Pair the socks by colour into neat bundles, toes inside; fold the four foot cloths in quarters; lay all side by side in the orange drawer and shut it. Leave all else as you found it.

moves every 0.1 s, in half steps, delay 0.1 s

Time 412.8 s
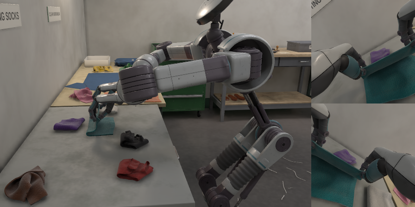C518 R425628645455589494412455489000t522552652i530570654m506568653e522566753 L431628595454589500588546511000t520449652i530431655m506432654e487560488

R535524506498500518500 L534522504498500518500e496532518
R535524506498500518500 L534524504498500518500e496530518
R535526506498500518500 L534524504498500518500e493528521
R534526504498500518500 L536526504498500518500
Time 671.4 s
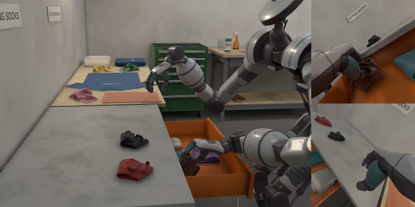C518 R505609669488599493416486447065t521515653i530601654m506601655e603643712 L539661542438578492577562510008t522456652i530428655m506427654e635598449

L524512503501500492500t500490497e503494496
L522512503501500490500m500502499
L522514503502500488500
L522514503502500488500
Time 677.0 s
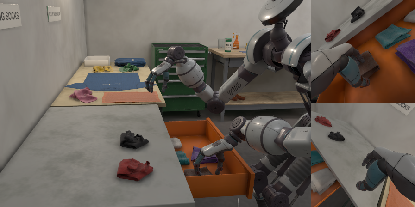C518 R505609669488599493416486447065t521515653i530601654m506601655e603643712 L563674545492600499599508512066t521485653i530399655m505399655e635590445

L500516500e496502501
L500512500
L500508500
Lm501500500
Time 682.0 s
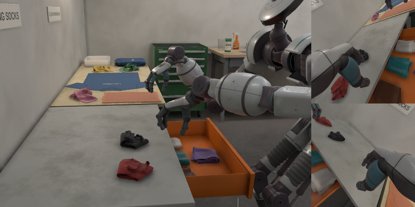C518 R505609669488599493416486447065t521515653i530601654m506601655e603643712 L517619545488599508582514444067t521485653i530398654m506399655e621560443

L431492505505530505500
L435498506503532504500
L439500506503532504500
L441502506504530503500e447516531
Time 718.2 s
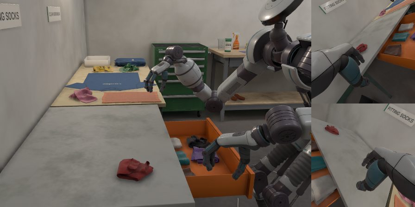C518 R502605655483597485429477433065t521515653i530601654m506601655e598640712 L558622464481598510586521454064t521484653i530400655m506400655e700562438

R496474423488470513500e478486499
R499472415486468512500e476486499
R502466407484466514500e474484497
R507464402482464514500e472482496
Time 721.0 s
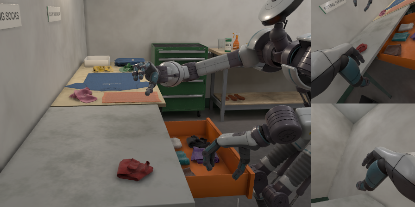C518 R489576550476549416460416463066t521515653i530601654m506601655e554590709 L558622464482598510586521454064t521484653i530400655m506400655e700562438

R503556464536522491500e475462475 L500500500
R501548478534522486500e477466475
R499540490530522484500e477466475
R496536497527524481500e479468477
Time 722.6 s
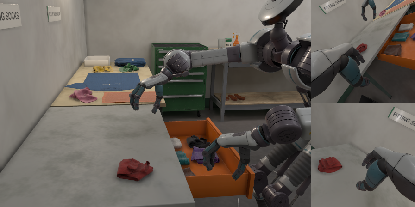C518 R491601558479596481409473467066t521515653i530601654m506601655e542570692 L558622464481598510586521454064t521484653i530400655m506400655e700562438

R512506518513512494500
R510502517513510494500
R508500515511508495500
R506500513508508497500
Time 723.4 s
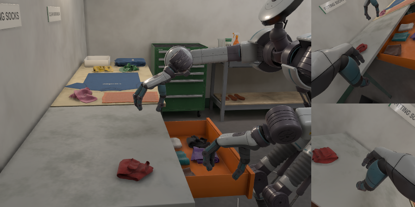C518 R495602564483598495405482474066t521515653i530601654m506601655e541567689 L558622464481598510586521454064t521484653i530400655m506400655e700562438

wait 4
R502500502
hold
hold
hold
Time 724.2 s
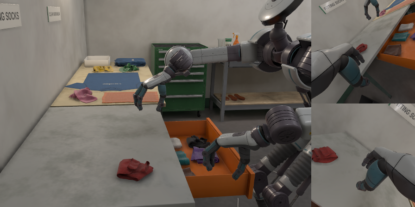C518 R495602565483598495405483475066t521515653i530601654m506601655e541567689 L558622464481598510586521454064t521484653i530400655m506400655e700562438

R502512454502504498500t500498500i500502500m500502500e488502452
R504524410502510498500t500499500i500501500e479504400
R504530390502512498500t500495500i500504500m500505500e481510383
R506530394500510498500t500499500i500501500m500501500e489512388
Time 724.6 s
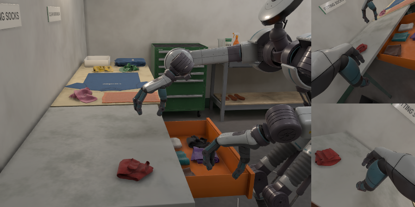C518 R496606550485599497403484480069t521513653i530603654m506603655e538568673 L558622464482598509587521454064t521484653i530400655m506400655e700562438

R507528404500508498500t500496500i500504500m500503500e494510392
R503530414500508498500t500499500i500501500m500501500e499512399
R503532418500506498500t500496500i500504500m500504500e504516408
R502534420500506500500t500499500i500501500m500501500e509516416
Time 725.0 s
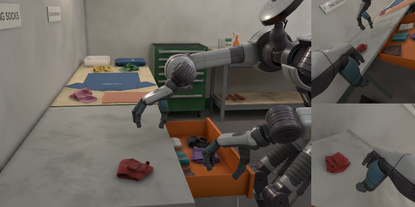C518 R496613531487599498402487486075t521510653i530606654m506606655e537571651 L558622464482598509586521454064t521484653i530400655m506400655e700562438

R502534426t500496500i500504500m500504500e510514425
R501532432498502500500t500494500i500506500m500506500e513516435
R500536437t500493500i500507500m500507500e514518439
R500536439e514512437
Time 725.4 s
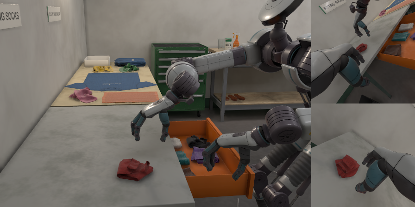C518 R497620515488599498402488488087t521504653i530612655m505612655e540574635 L558622464481598510586521454064t521484653i530400655m506400655e700562438

R500542441500500502500
R497542445
R498540457
R499536474
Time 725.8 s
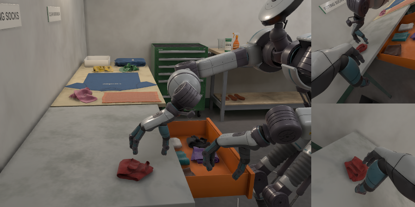C518 R496629504488599499402487488091t521502653i530614654m505614655e544577623 L558623464482598510586521454064t521484653i530400655m506400655e700562438

R500530488
R500526498
R500524502
R500524500e502506500
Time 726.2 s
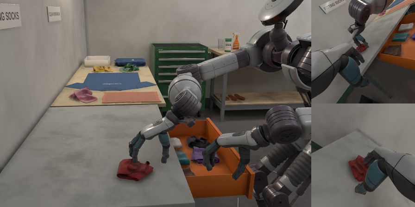C518 R496635502487599499402487488091t521502653i530614654m505614655e545581622 L558622464481598510586521454064t521484653i530400655m506400655e700562438

R500522500
R500518500
R500518502
R498514500
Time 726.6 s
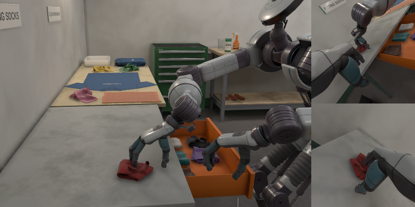C518 R496639502487599498402487488091t521502653i530614654m505614655e546582622 L558622464481598510586521454064t521484653i530400655m506400655e700562438

hold
R500502500
hold
hold
R506502513
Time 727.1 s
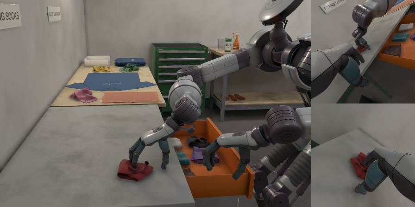C518 R496640502487599498402487488092t521502653i530614654m506614655e546583622 L558622464481598510586521454064t521484653i530400655m506400655e700562438

R512502528
R516502534i499500500m501500499
R516500534500500498500
R516502532e490496531
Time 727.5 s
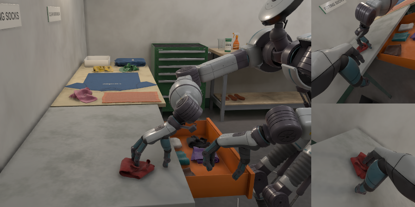C518 R499640508486599498402486488092t521502653i530614654m506615654e544585629 L558622464481598510586521454064t521484653i530400655m506400655e700562438

R516502530m500499500e492498531
R516500530e494502529
R516500530
R518502531m499499501
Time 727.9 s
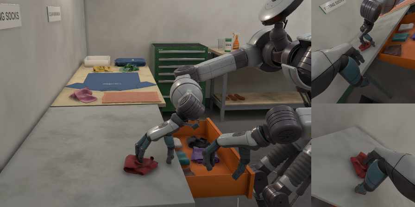C518 R502640515487599498402487488092t521502653i529614654m506614654e543585636 L558622464481598510586521454064t521484653i530400655m506400655e700562438

R518502533i501500501
R516500532
R516500532
R518502531i500499500e494498528
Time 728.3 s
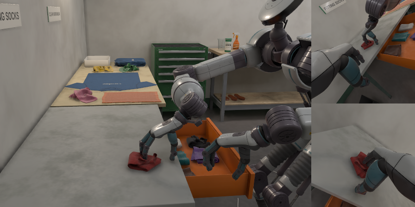C518 R506640522487599498402487488092t521502653i530615655m506614655e542586643 L558622464481598510586521454064t521484653i530400655m506400655e700562438

R518502529
R519500525
R521500521i500499499
R522502517
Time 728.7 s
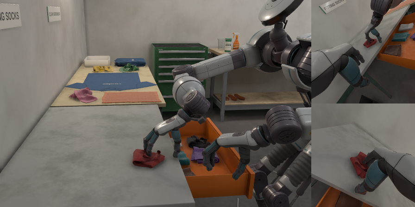C518 R510640527487599498402487488092t521502653i530614655m506614655e541586649 L558622464481598510586521454064t521484653i530400655m506400655e700562438

R524502515m500501500
R525502511i499500500
R523502509500500500500
R515502506e500496502
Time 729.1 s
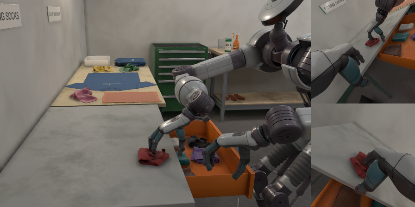C518 R515640530487599498402487488092t521502653i530614654m506615655e542588651 L558622464481598510586521454064t521484653i530400655m506400655e700562438

Rm500499500
hold
hold
hold
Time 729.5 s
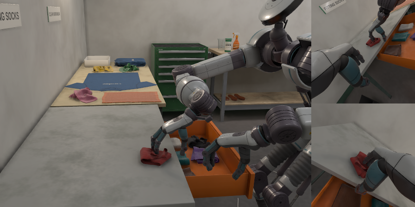C518 R517640531487599498402487488092t521502653i529614654m506615655e541587651 L558622464481598510586521454064t521484653i530400655m506400655e700562438

Ri500499501
R500500500500500500500
hold
R502504500499500504500i501499500m501498500
R504508501499500510500
R506510501498500514500t500501500m500499500
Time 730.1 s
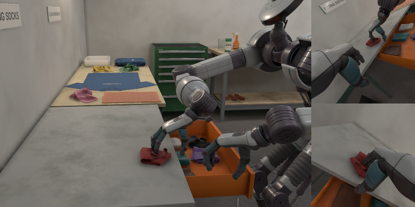C518 R517641531484599498402484488092t521502653i530613655m506614655e542587651 L558622464481598510586521454064t521484653i530400655m506400655e700562438

R508510499498500516500
R508510499500500516500i500501500
R508510501500500516500t500504501i499499500m500498500
R508510501498500514500t500502500i499500500m500499500
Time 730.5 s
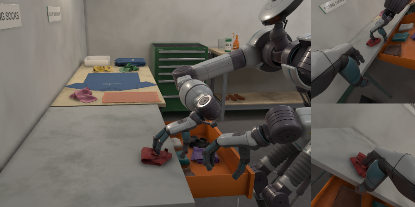C518 R518642531472596497405472488091t521503653i530614655m506614655e542589650 L558622464481598510586521454064t521484653i530400655m506400655e700562438

R508508501498500514500t500501500i500501500m500499500e501502496
R508506501498500514500t500503500i500499500m500499500e501500494
R508504501498500514500t501500500i500500499e501502494
R510504501498500514500t500503500i500496500m500495500
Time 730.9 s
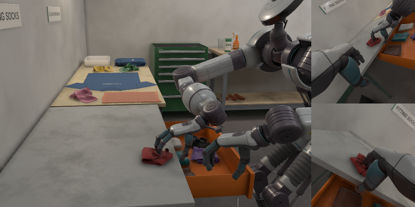C518 R519643531462592495408462488088t521506653i530614655m506613655e543590650 L558622464481598510586521454064t521484653i530400655m506400655e700562438

R512504500498500514500t500503500i500495500
R512502500498500514500t500504500i500494500m500495500
R512502502498500514500t500504500i500495500m500495500
R512504502498500514500t500506500i500494500m500493500
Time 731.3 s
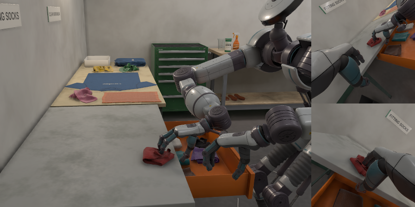C518 R521644531453588494413452489079t522509653i530608654m506608655e543591648 L558622464481598510586521454064t521484653i530400655m506400655e700562438

R512502502498500514500t500503500i500495500m500495500
R512502502498500512500t500505500i500493500m500494500e502500488
R514502502498500512500t500507500i500491500m500495500e502498488
R510502501499500510500t500509500i500495500m500495500
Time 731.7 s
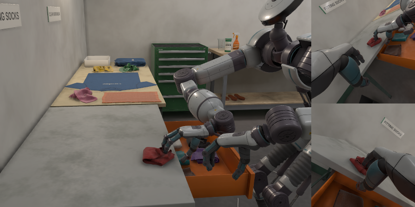C518 R523644532444583492418444490067t522514653i530601655m506601655e544592647 L558622464481598510586521454064t521484653i530400655m506400655e700562438

R506502501t500503500i500495500m500495500
Rt500503500i500496500m500495500
Rt500500499i500498500m500499500
Rt500505499i500496499m500498499
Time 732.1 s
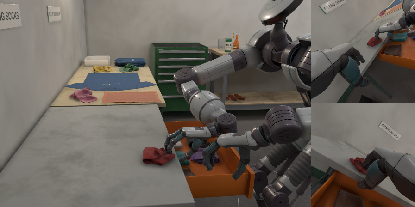C518 R524644532442581492420441490054t522520653i530595655m506595655e544592646 L558622464481598510586521454064t521484653i530400655m506400655e700562438

Rt500502500i500499500m500499500
Rt500502500i500498500m500498500
Rt500505500i500496500m500497500
Rt500499500i500501500m499500500
Rm500501500
Rt500498500i500502500m500501500
R500496500t500496500i500504500m500503500
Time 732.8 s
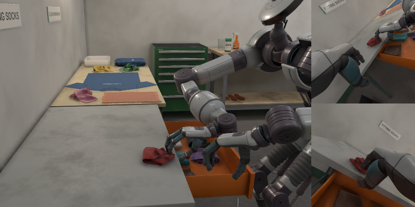C518 R524644532442581492420441490050t522523653i530593654m506594654e544592646 L558622464481598510586521454064t521484653i530400655m506400655e700562438

R500490500t500499500i500501500m500501500
R498486500t500495500i500504500m500504500
R498486500t500499500i500501500m500501500
R500488500t500496500i500504500m500504500
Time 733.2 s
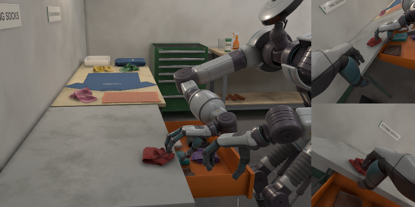C518 R524642532442581492420441490056t521520653i530596654m506596654e543591647 L558622464481598510586521454064t521484653i530400655m506400655e700562438

R500490500t500499500i500501500m500501500
R498492500502502498500t500496500i500504500m500504500
R496494499t500499500i500500501m501500500
R494496499501500496500t500496500i500503500m500503500
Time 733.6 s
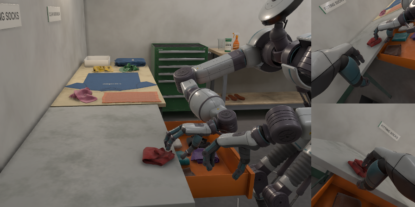C518 R524640532442581493419442490062t521517653i530599654m506599654e543591646 L558622464481598510586521454064t521484653i530400655m506400655e700562438

R494496499501498494500t500499500i501500500m500501500
R492496499501500492500t500496500i500504500m500504500e495490505
R490494499501500492500t500500501i500501500m500501500e496490503
R490496499501500490500t500497500i500504500m500503500e495490507
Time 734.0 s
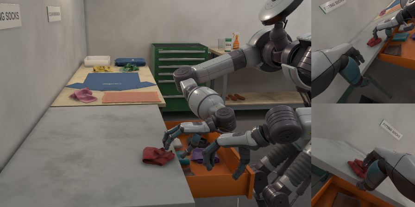C518 R523639532446584494417446490067t521514653i530602655m506602654e543589647 L558622464481598510586521454064t521484653i530400655m506400655e700562438

R490496499502500488500t500499500i500501500m499500500
R488496500502500488500t500496500i500504500m500503500
R488496500500500488500t500499500i499500500m500501500
R490498499500500488500t500496500i500503500m500504500
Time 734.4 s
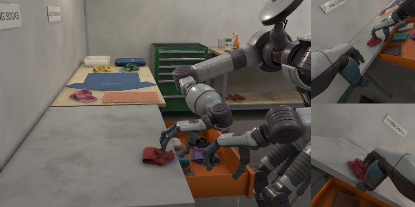C518 R521639531453588495412453489072t521512653i530604655m506604654e542588649 L558622464481598510586521454064t521484653i530400655m506400655e700562438

R492498497501500490500t500499500i500501500m500501500
R492502499501500490500t500496500i500504500m500504500
R492506499501500490500t500494500i500506500m500506500
R492512499501500490500t500491500i500509500m500510500
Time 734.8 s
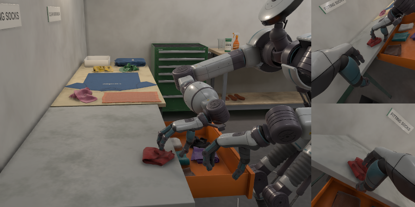C518 R519639531461592495409460489078t521509653i530607655m506607654e542588650 L558622464481598510586521454064t521484653i530400655m506400655e700562438

R494514499501500490500t500490500i500510500m500510500
R496514499501500492500
R496512499501500494500t500499500i500501500m500501500
R498510500501500496500t501500500i500499500m501500500e500498502
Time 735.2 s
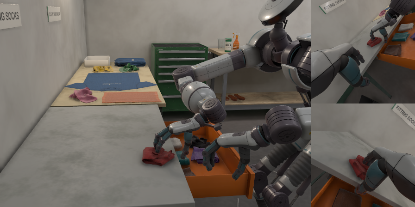C518 R518642531467594496406467488099t521498653i530618655m506618654e542590650 L558622464481598510586521454064t521484653i530400655m506400655e700562438

R498508500501500496500i500501500m500499500
R498506500i500500499
R500506500500500498500i500499500
R500504500t500501500
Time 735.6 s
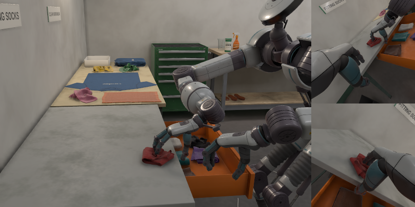C518 R518643531469595496406469488098t522499653i530617654m506617654e542589650 L558622464481598510586521454064t521484653i530400655m506400655e700562438

R500504500m500499500
hold
hold
R502502500
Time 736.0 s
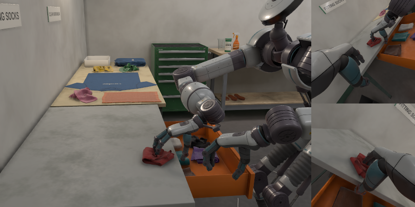C518 R518644531469595496406469488097t522500653i530617655m506617654e543590650 L558622464481598510586521454064t521484653i530400655m506400655e700562438

R504502501500500502500t499504500i500496500m500496500
R506504501i500495500m500495500
R508504501500500502500t500504500m500495500
R508502501499500504500t500504500i500495500m500495500
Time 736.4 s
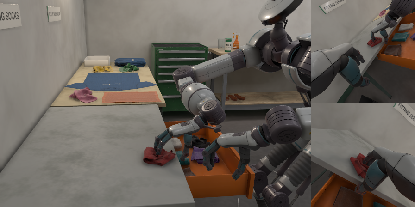C518 R519644531467594496406467488090t521504653i530614655m506613654e543590650 L558622464481598510586521454064t521484653i530400655m506400655e700562438

R506504501499500506500t500504500i500495500m500495500
R506504501499500506500t500504500i500494500m500495500
R508504501499500504500t500504500i500494500m500495500
R508502501499500504500t500504500i500494500m500495500
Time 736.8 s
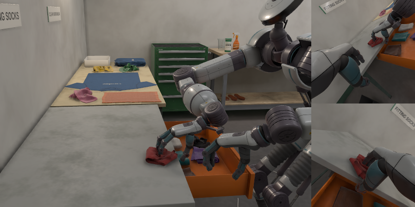C518 R520644531463593495408463489081t521508653i530609654m506609654e543591650 L558622464481598510586521454064t521484653i530400655m506400655e700562438

R508502501499500506500t500504500i500494500m500495500
R508504499499500508500t500504500i500494500m500495500e499498494
R508504499499500508500t500504500i500494500m500495500
R508502501499500508500t500504500i500494500m500495500
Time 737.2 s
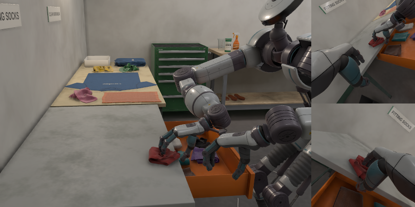C518 R522644531457590495410457489071t521513653i529604654m506604654e543591649 L558622464481598510586521454064t521484653i530400655m506400655e700562438

R508502501499500508500t500504500i500495500m500495500
R508504501499500510500t500504500i500495500m500495500
R510504501499500510500t500505500i500495500m500495500
R510502501498500512500i500495500m500495500
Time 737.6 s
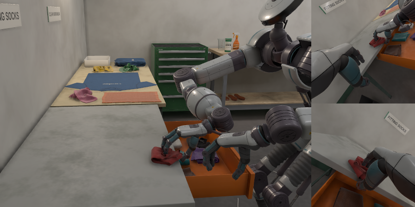C518 R523644532451587493414451489062t521518653i529600654m506599655e543592648 L558622464481598510586521454064t521484653i530400655m506400655e700562438

R508502499498500512500t500503500i500495500m500495500
R506502501t500503500i500495500m500495500
R502502500t500504500i500495500
Rt500500499i501500500m500499500
